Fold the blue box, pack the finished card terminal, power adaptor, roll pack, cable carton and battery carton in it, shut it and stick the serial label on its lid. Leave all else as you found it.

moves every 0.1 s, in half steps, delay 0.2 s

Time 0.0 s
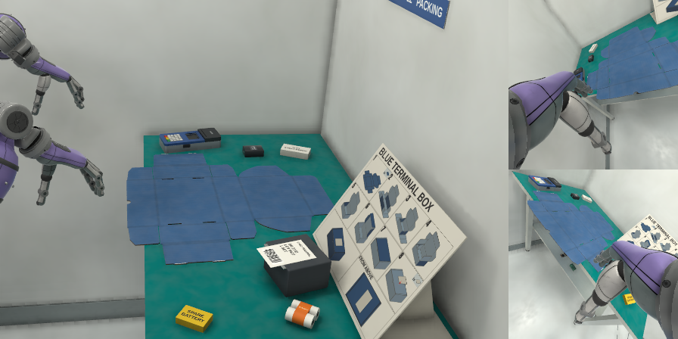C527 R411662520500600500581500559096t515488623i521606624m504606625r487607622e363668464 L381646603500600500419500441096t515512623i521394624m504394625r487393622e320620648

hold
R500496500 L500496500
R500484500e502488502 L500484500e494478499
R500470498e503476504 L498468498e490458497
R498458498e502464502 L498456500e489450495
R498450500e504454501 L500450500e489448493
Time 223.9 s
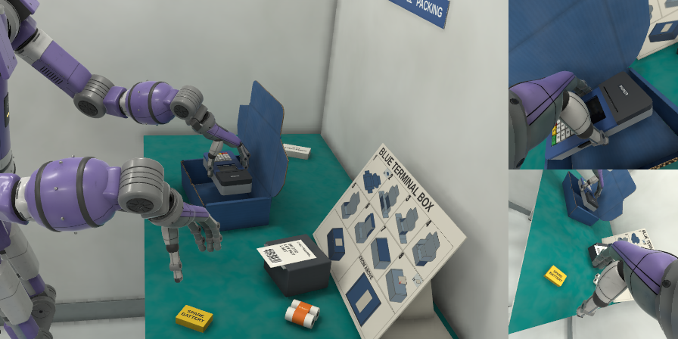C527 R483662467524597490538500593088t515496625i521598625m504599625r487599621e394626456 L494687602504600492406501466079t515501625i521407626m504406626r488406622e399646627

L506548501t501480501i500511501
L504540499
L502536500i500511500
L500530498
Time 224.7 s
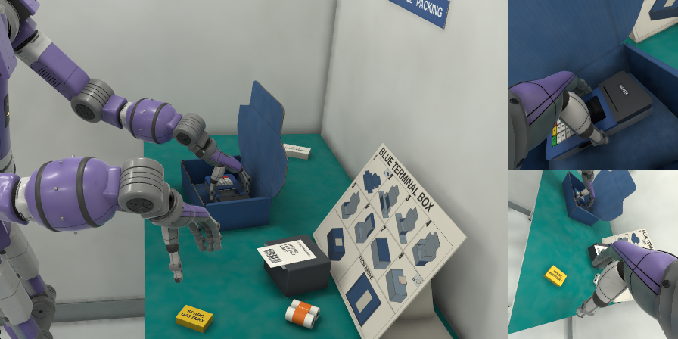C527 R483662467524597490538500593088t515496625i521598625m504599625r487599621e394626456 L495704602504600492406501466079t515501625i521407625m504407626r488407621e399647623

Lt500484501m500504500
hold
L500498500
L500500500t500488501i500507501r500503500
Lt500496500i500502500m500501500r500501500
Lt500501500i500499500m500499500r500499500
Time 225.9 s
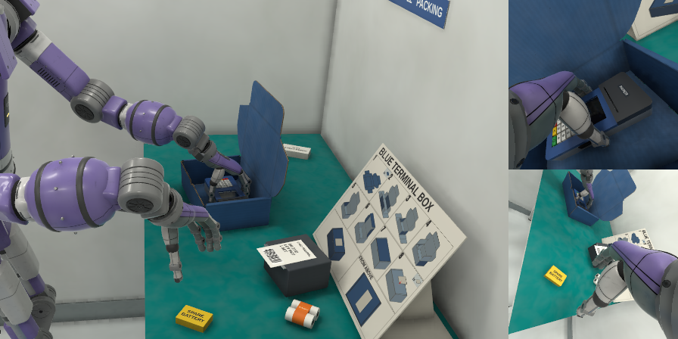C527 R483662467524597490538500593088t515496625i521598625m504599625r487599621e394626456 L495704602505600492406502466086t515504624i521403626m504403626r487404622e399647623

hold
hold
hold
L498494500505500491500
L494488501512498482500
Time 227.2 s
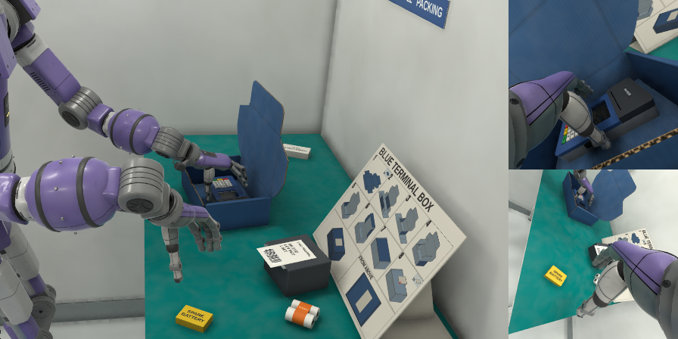C527 R483662467524597490538500593088t515496625i521598625m504599625r487599621e394626456 L493699603534593511412536468093t515508624i521399626m504399626r487399622e388655625

L500500500
hold
Li500499499m500506500r500505500
Li500509502m500509500r499509501
Lm500509500r499509501
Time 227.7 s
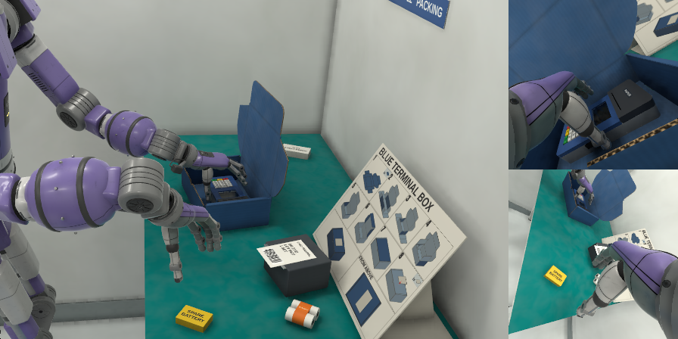C527 R483662467524597490538500593088t515496625i521598625m504599625r487599621e394626456 L493699603535593512413537469093t515508624i521399625m504400626r487399622e388655625

Li500509502m500509500r500509501
Lm500509499r500509500
Li500502500m500508500r501509500
Li500502500m500507500r501509500
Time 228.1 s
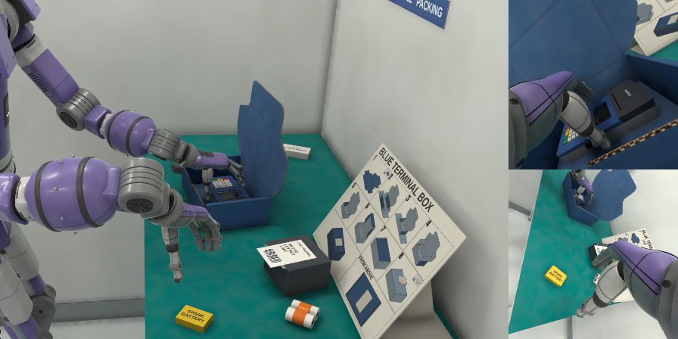C527 R483662467524597490538500593088t515496625i521598625m504599625r487599621e394626456 L493698603535593512413537468081t515508624i521409627m504414625r487413622e388655625

Li500502500m500506500r501507499
Li500502500m500505500r500505499
Li500502500
Li500502500
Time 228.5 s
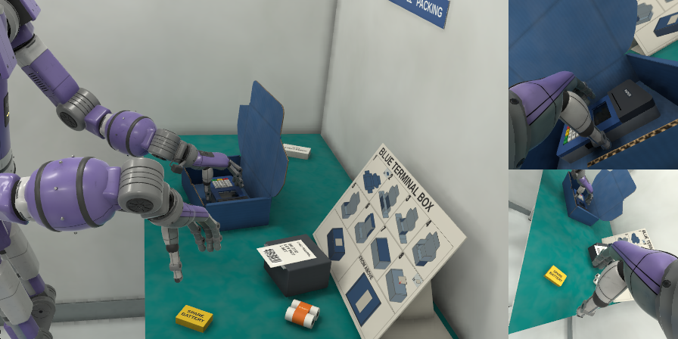C527 R483662467524597490538500593088t515496625i521598625m504599625r487599621e394626456 L493698603535593512413537469076t515508624i521412627m504421625r488422622e388655625

Li500502500
Li500502500
Li500502500
L506500503
L515502506i500502500
L519500506
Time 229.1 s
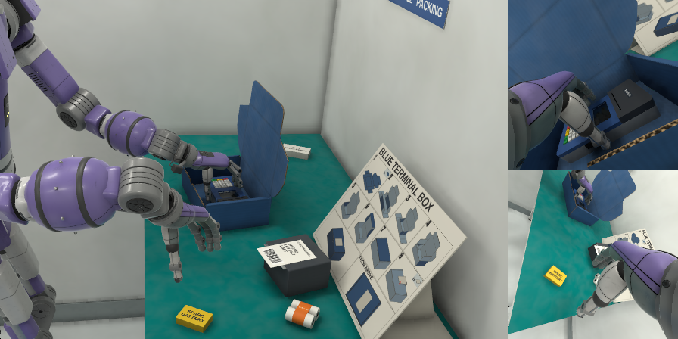C527 R483662467524597490538500593088t515496625i521598625m504599625r487599622e394626456 L494699603535593512413537469074t515508624i521415627m504422625r487422621e388655625

L521498505
L521498507
L519500508
L517500506
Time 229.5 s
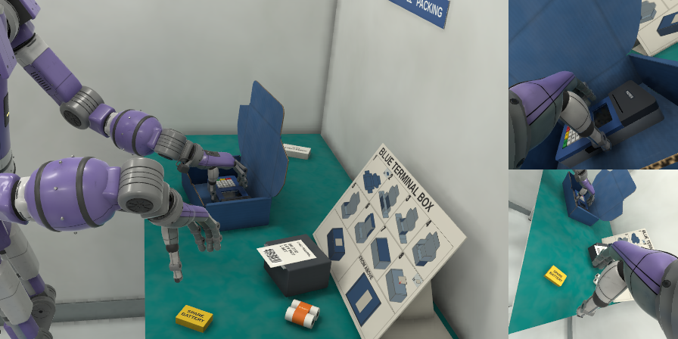C527 R483662467524597490538500593088t515496625i521598625m504599625r487599621e394626456 L498699605535593512413537468075t515509624i521416627m504422625r487422621e392653624

L511500505
L506500503
hold
hold
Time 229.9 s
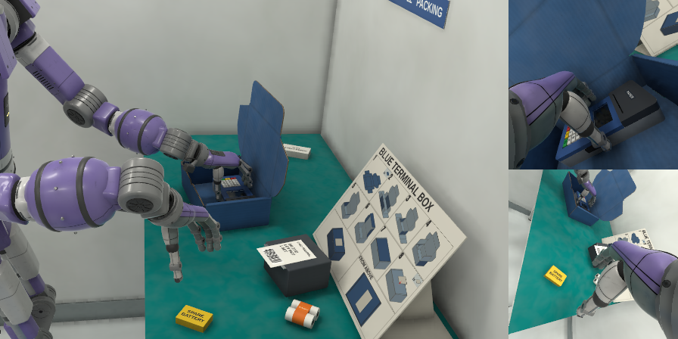C527 R483662467524597490538500593088t515496625i521598625m504599625r487599621e394626456 L500699606535593512413537468075t515509624i521416627m504422625r487422621e394651623

hold
L479476493t500492501i500488498m500482500r500482500
L458452487499500504500t500491500
L457436498493500509500t500494500e482508535
L469426508490500513500t500500499
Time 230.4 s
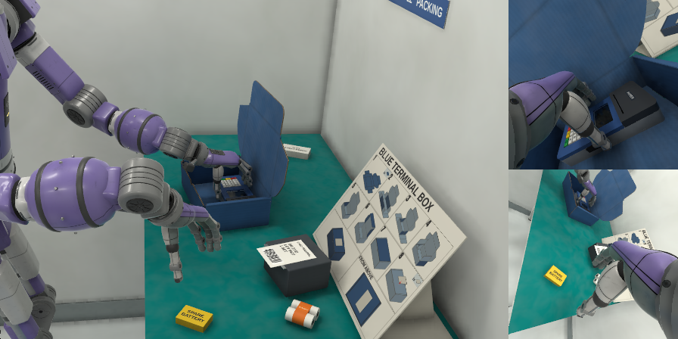C527 R483662467524597490538500593088t515496625i521598625m504599625r487599621e394626456 L497695605535593512412537468078t515505625i521410627m504413626r487413622e390653626

L474430518490500515500t500502500r500498500
L475436523492502515500
L475446538494502513500
L474456550495502511500
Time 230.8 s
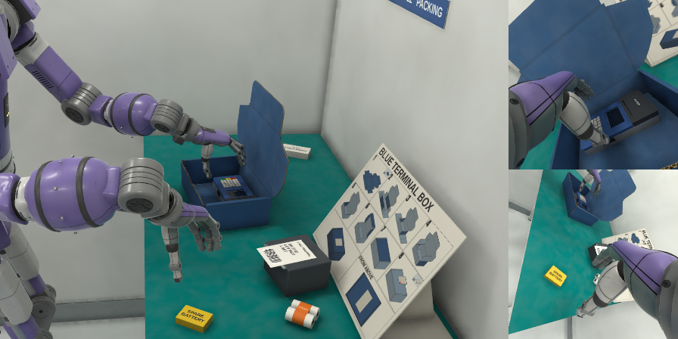C527 R483662467524597490538500593088t515496625i521598625m504599625r487599621e394626456 L490680607526596505410526467083t515502624i521404625m504404625r487403622e390652633

L470464560495502509500e485488556
L467468569495504507500
L468476577495504507500
L469480583495502509500
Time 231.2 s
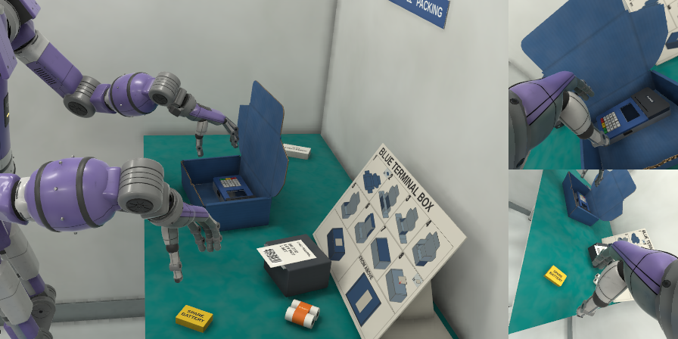C527 R483662467524597490538500593088t515496625i521598625m504599625r487599621e394626456 L483671618519598501407519467084t515503624i521404625m504404625r487403622e386650645

L473482584495502509500
L475480584497504508500
L477480584497504506500
L476482578495502507500
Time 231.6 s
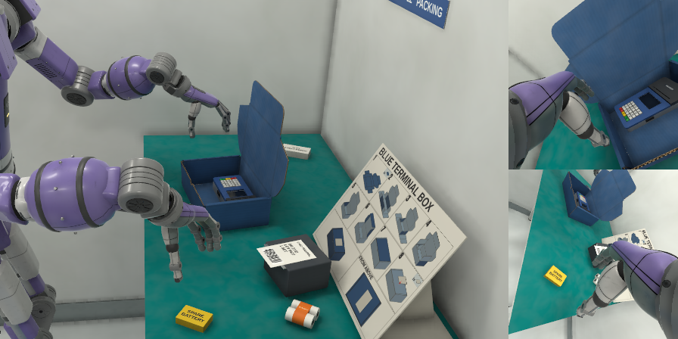C527 R483662467524597490538500593088t515496625i521598625m504599625r487599621e394626456 L477666636514599497406512469084t515503624i521404625m504404625r487403622e380646657

L475486574495502507500
L475488574495502507500
L477490574497502506500
L478490578497502506500
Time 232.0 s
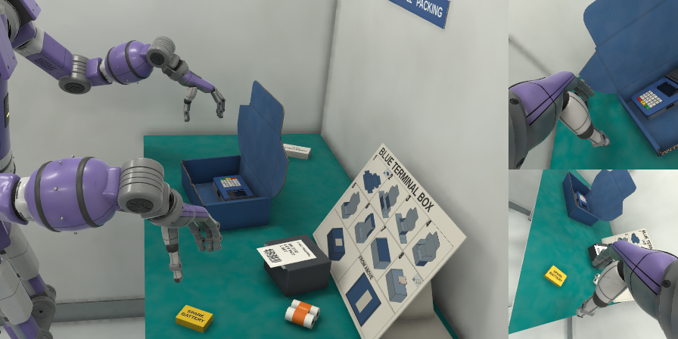C527 R483662467524597490538500593088t515496625i521598625m504599625r487599621e394626456 L471662653509599494404507471084t515503624i521404625m504404625r487403622e374641666

L478494580495504507500
L478496578495504507500
L488496546
L496498515
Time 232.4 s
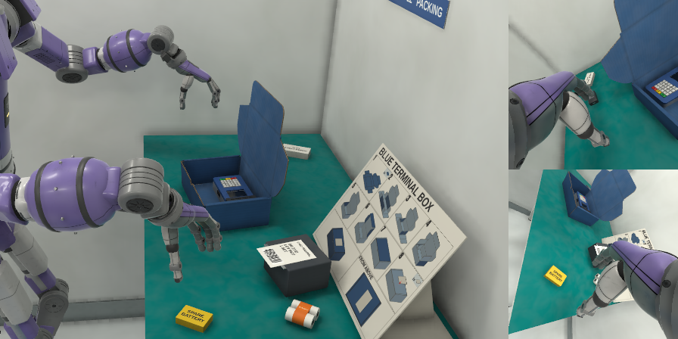C527 R483662467524597490538500593088t515496625i521598625m504599625r487599621e394626456 L466661670504599490404501474084t515503624i521404625m504404625r487403622e369636673

hold
hold
B501500500
B508502500
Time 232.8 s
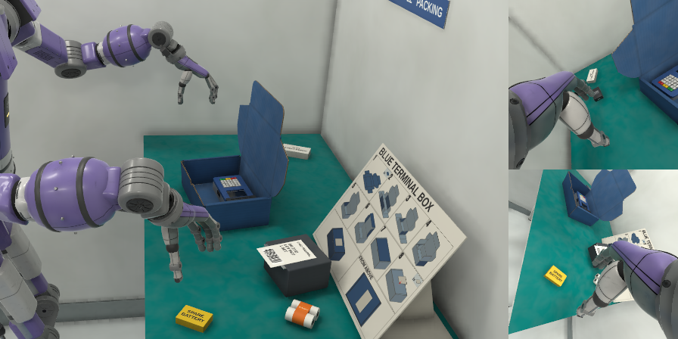C527 R483662467524597490538500593088t515496625i521598625m504599625r487599621e394626456 L465660674503599489403500474084t515503624i521404625m504404625r487403622e368635674

B521505500
B535508501
B547510501
B554511501
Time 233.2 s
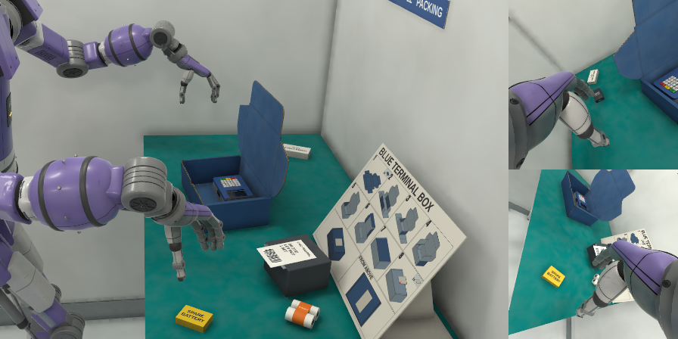C527 R488662470524597491538500593088t515496625i521598625m504599625r487599621e402626459 L469660676503599490403501474084t515503624i521404625m504404625r487403622e376635677

B556511500
B553511500
B547510501
B535508501
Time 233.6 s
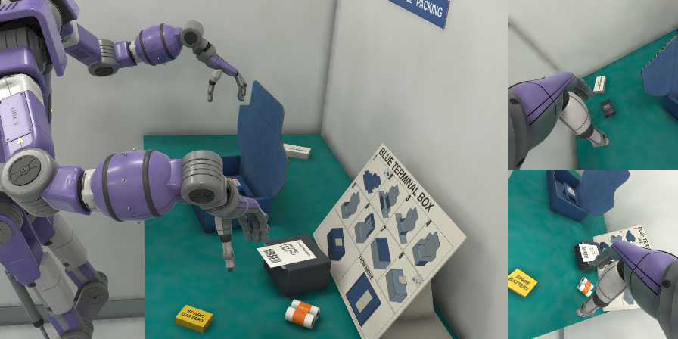C527 R511662480524597490537500593088t515496625i521598625m504599625r487599621e425626469 L493661686503599489404500474084t515503624i521404625m504404625r487403622e399635687

B522505500
hold
hold
hold
